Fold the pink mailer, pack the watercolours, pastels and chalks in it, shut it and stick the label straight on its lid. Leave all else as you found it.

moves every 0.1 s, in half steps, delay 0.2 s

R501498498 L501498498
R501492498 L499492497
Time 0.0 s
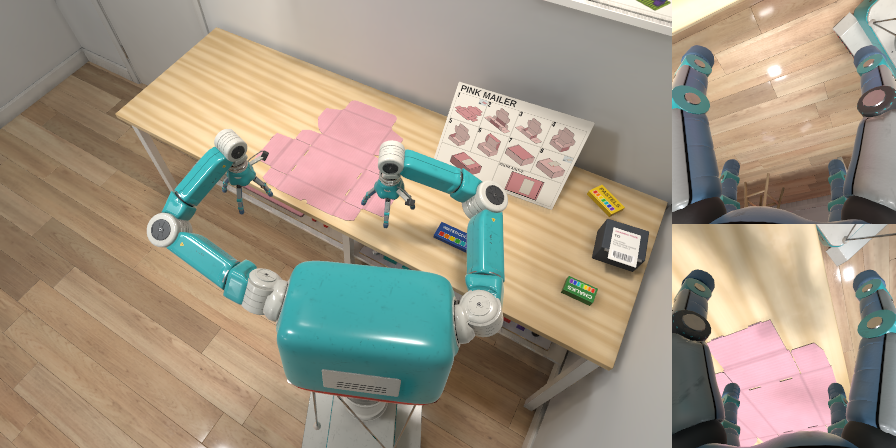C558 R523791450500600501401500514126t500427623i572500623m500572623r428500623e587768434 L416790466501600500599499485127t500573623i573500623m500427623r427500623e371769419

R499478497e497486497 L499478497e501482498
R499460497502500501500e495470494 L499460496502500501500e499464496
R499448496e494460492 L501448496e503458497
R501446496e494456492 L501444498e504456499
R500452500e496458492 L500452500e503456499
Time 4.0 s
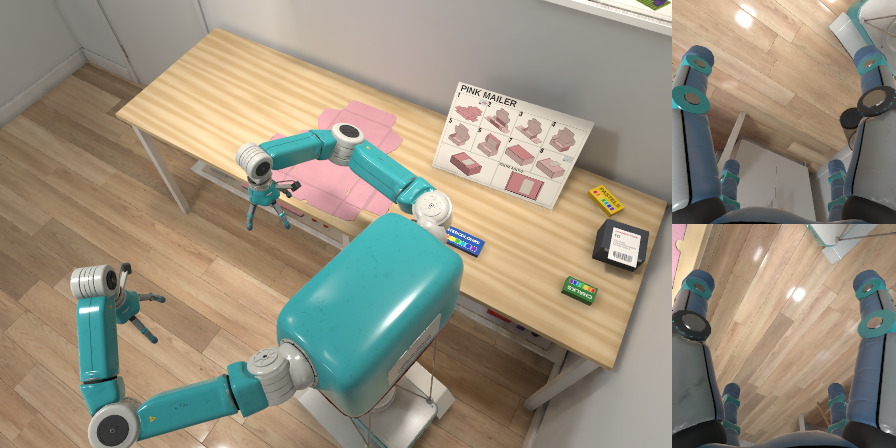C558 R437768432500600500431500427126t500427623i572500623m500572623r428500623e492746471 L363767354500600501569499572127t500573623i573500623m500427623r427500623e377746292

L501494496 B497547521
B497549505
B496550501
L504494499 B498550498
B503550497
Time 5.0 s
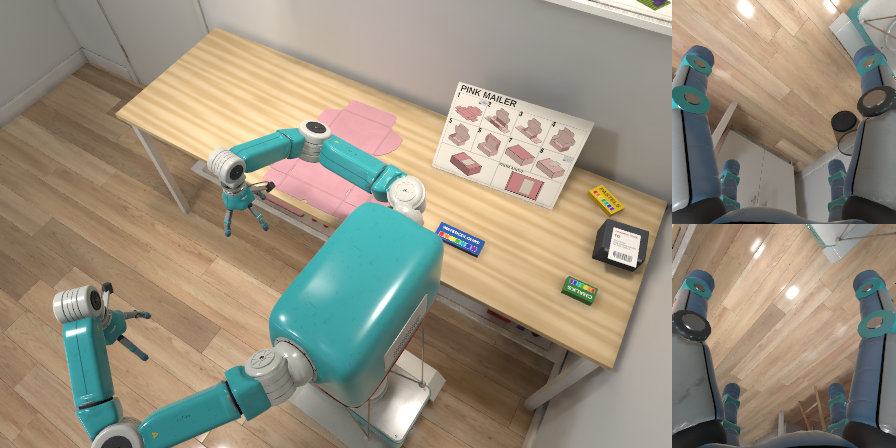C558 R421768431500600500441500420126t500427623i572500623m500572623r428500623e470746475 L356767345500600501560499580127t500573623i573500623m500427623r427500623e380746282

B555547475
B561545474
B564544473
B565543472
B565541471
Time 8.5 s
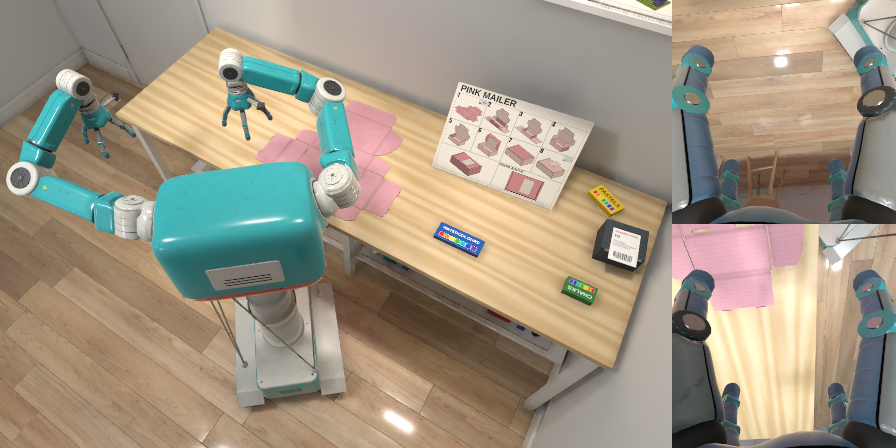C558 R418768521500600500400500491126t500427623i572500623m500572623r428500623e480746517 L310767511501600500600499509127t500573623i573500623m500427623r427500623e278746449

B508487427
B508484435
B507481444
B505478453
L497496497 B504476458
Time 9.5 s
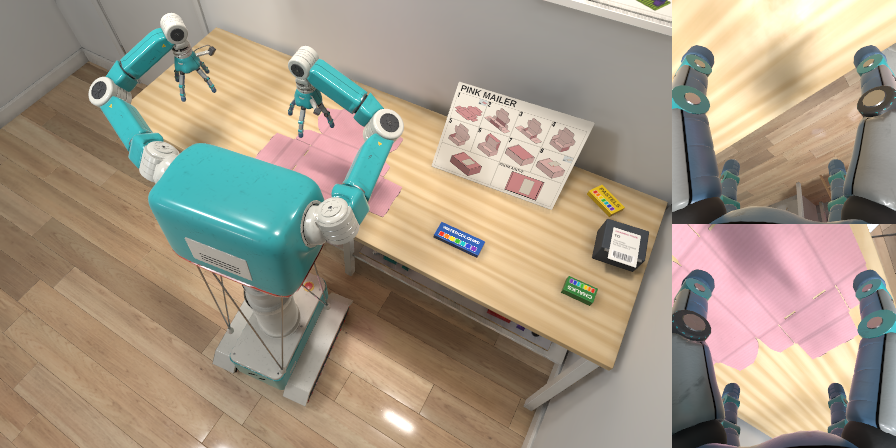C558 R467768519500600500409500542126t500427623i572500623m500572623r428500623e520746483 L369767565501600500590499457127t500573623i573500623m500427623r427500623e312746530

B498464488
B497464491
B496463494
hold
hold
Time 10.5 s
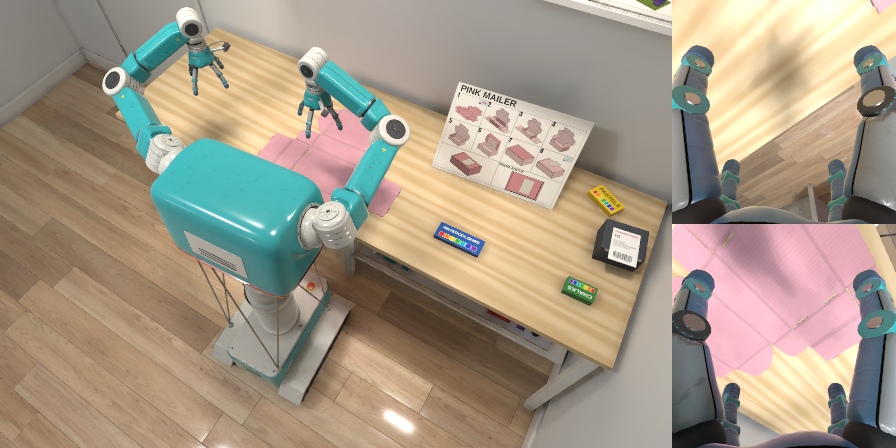C558 R472768518500600500412500548126t500427623i572500623m500572623r428500623e524746477 L378767570501600500587499451127t500573623i573500623m500427623r427500623e320746540

hold
hold
B499500496
B496500484
B492500467
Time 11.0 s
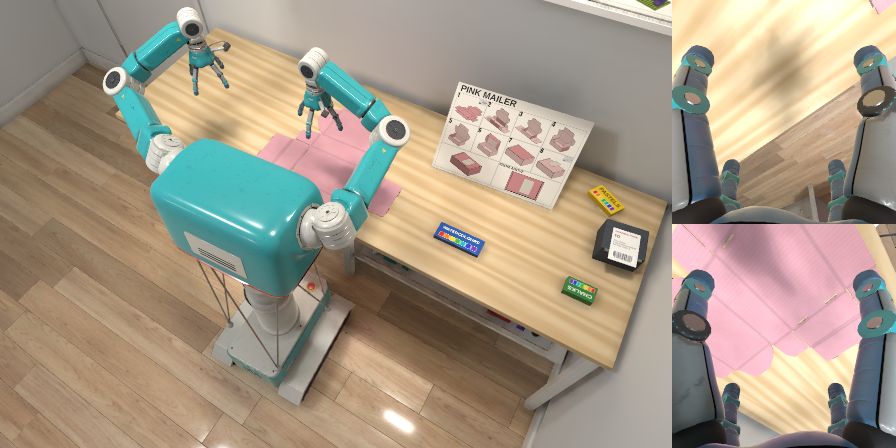C558 R473768518500600500412500548126t500427623i572500623m500572623r428500623e524746476 L379767570501600500587499451127t500573623i573500623m500427623r427500623e320746541

R498496493 L499494496 B489499459
B490498460
B494496472
L500500500
R497498501 L496498499
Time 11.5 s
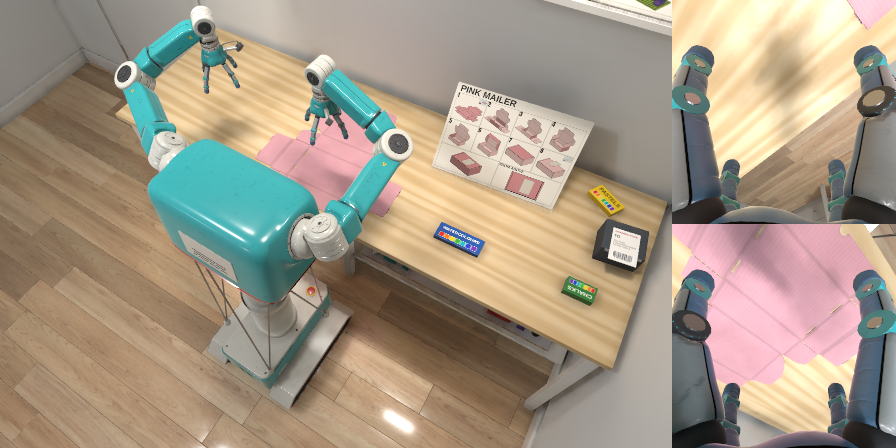C558 R478768509500600500418500557126t500427623i572500623m500572623r428500623e525746464 L390767571501600500582499443127t500573623i573500623m500427623r427500623e328746547

hold
L497496497
hold
hold
hold
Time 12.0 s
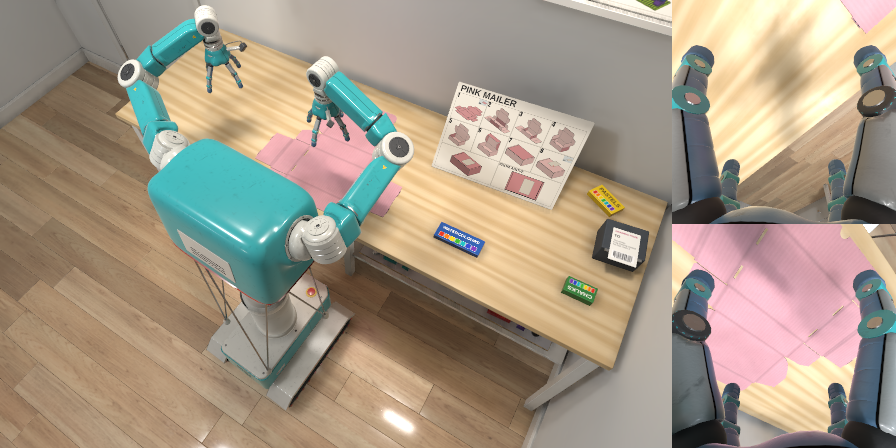C558 R479768508500600500418500558126t500427623i572500623m500572623r428500623e525746461 L392767571501600500581499442127t500573623i573500623m500427623r427500623e330746548

R499496497
hold
Rt500502500i499500500m500499500r501500500 Lt500498500i498500500m500502500r502500500 B500500500
R502504488502490501500t500510500i490500500m500490500r510500500e514500490 L517504486500490500500t500490500i490500500m500510500r510500500e505496504
R506512475506474502500t500512500i488500500m500488500r512500500e531498474 L541514471500474500500t500488500i488500500m500512500r512500500e515486505
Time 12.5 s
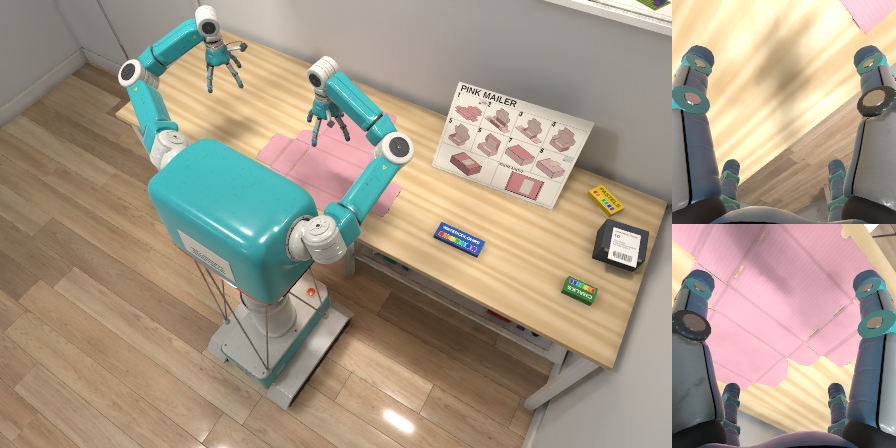C558 R479768508500600500418500558126t500428623i572500623m500572623r428500623e525746461 L392767571501600500581499442127t500572623i572500623m500428623r428500623e330746548

R513520466508466501500t500510499i489500499m500489499r511500499e541498465 L556520461500466500500t500490500i489500500m500511500r511500500e523482507
R513520466508464501500t500507499i490500499m500490499r510500499e541500463 L557522459500464500500t500493500i489500500m500511500r511500500e527478508
R510518468510464503500t500506500i489500500m500489500r511500500e540494460 L557522459501464498500t500494500i489500500m500511500r511500500e529478509
R511520466508464502500t500505500i488500500m500488500r512500500e539494458 L558522457501462498500t500495500i489500500m500511500r511500500e536486512
R513518466508464502500t500506500i495500500m500495500r505500500e537492457 L558522457500462500500t500494500i490500500m500510500r510500500
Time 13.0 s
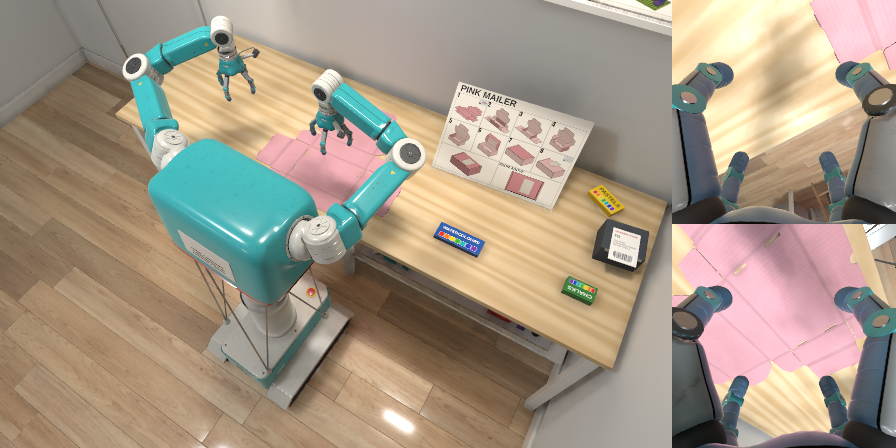C558 R481773502498600506406496535100t500442623i556500623m500556623r444500623e533746455 L404773563500600499593500464101t500558624i556500624m500444624r444500624e335742550

R511520466508464502500t500507500i495500500m500495500r505500500e535494457 L557524459500464500500t500493500i496500500m500504500r504500500
R511520466508464502500t500508500i496500500m500496500r504500500e532504458 L558522462500464500500t500492500i496500500m500504500r504500500
R513518466508464502500t500498500m500496500e530512459 L557520459500464500500t500502500i497500500m500503500r503500500
R512518468510466501500t500508500i482500498m500482498r518500498e527518460 L557522459503464499500t500493499i481500497m500519497r519500497
R510520468510466501500t500502500i499500500m500499500r501500500e525526462 L557522459503464499500t500498500i499500500m500501500r501500500
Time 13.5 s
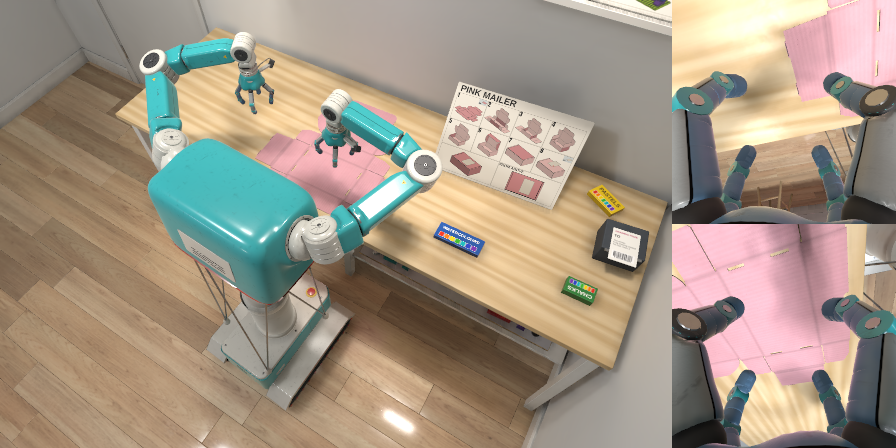C558 R485780492492599513400493498080t500452623i546500623m500546623r454500623e544745441 L421780551500600499600500501080t500548624i545500624m500455623r455500624e350743555

R510520468508464502500t500504500 L557522459500462500500t500496500
R513518466508464502500 L559522460500462500500t500499500
R513518466508464501500 L557522459500464500500i504500500m500496500r496500500
R512520468508464501500 L557522459501464498500
R510520468508464502500 L557522459501464498500
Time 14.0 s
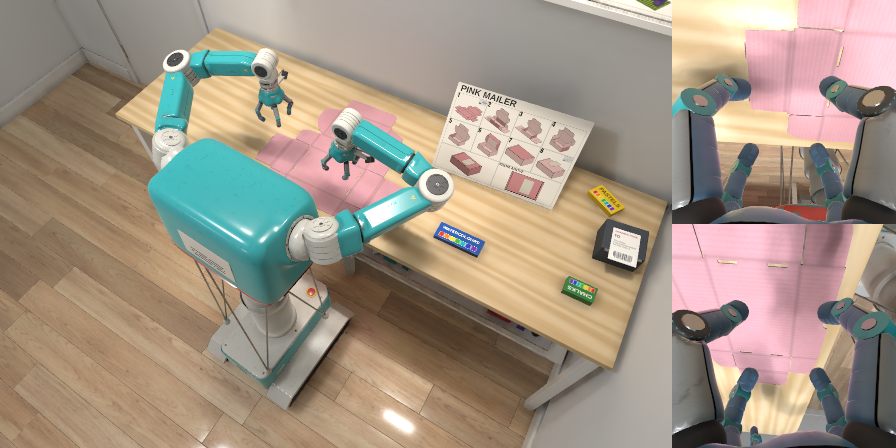C558 R488785485486598517406493468075t500455623i544500623m500544623r456500623e549751432 L435787542500600500595500532075t500545623i543500623m500457623r457500623e364746557

R511520466508464502500e518532451 L557524459500464500500
R513520466508464502500e513534454 L557522459500464500500
R512520468508466501500e513530452 L557522459501464498500
R512518468510466501500 L557520459501462498500
R510518468510464503500 L556520461500462500500
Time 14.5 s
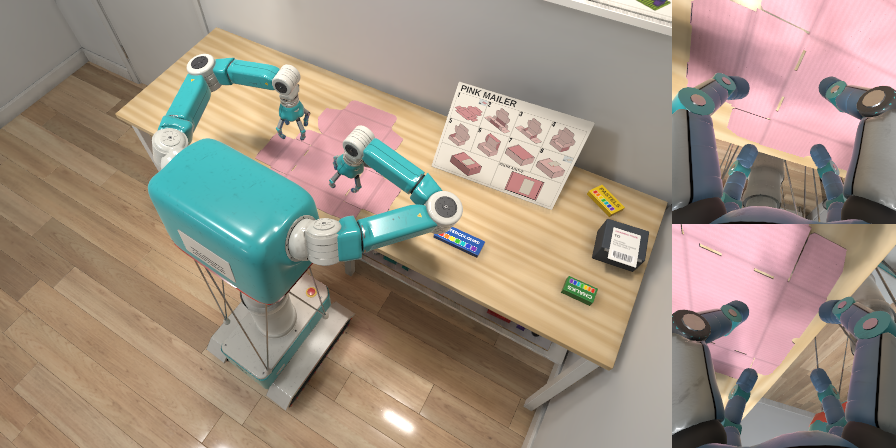C558 R491792476479596519422495438075t500455623i544500623m500544623r456500623e554758420 L451794531500600500579500561076t500544623i544500623m500456623r456500623e382750556

R512520468508464502500 L557522459500464500500
R512522468508464501500 L557524459500464500500
R507512477506474500500 L540514473501474498500
R502502488 L514504488
hold
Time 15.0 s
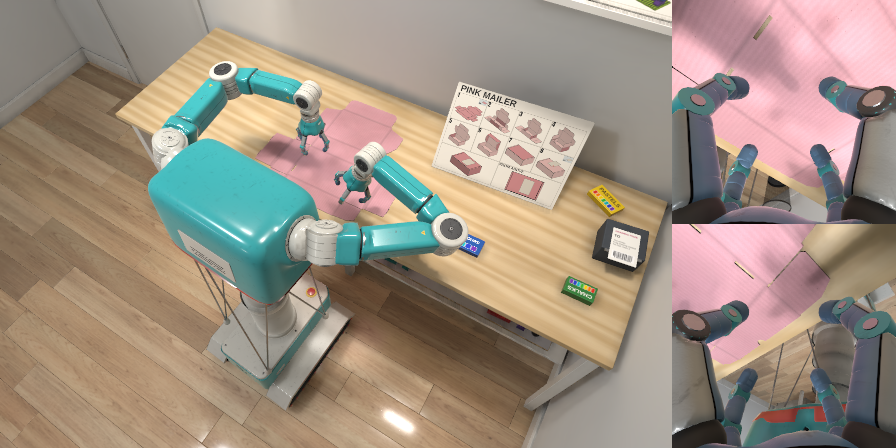C558 R495798468472594518446500416075t500455623i544500623m500544623r456500623e556763406 L467800521499600500554501584076t500544623i544500623m500456623r456500623e399753550

hold
hold
hold
hold
R499494497 L499492497
hold
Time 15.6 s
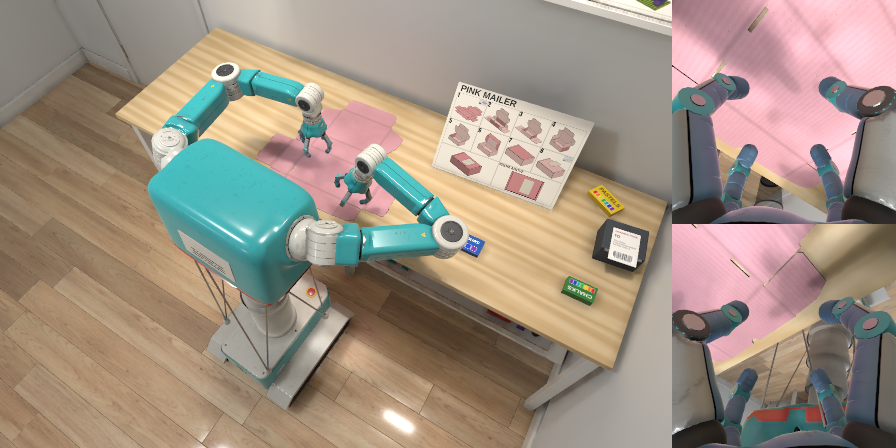C558 R495798468471594518448500415075t500455623i544500623m500544623r456500623e556764404 L467801520500600500552500585076t500544623i544500623m500456623r456500623e401754549

hold
L498496499
hold
R497506501498500499500 L498506499
R492546506492500491500 L496542501
R487586508489500482500 L496580501
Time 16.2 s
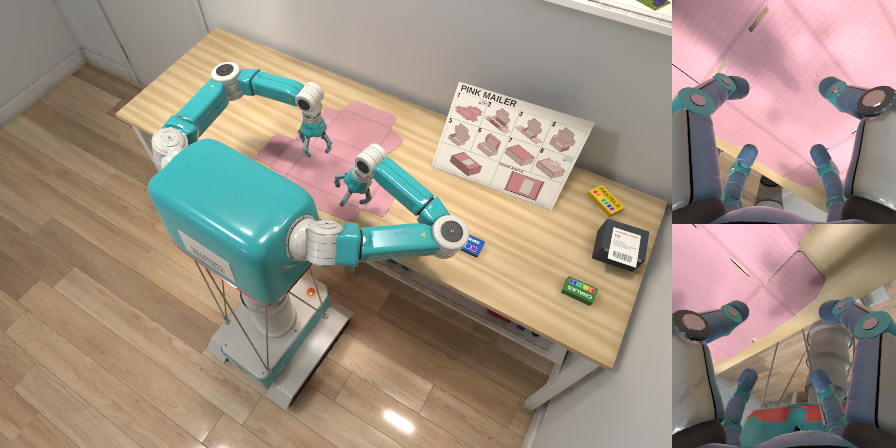C558 R495798467471594518448500415075t500455623i544500623m500544623r456500623e556764404 L467800520500600500552500585076t500544623i544500623m500456623r456500623e401753549

R484600510488498477500 L495592503
R487592508490500480500 L496580501
R491562503494500487500 L496554499
R496534499 L496532499
R499522497 L499522497
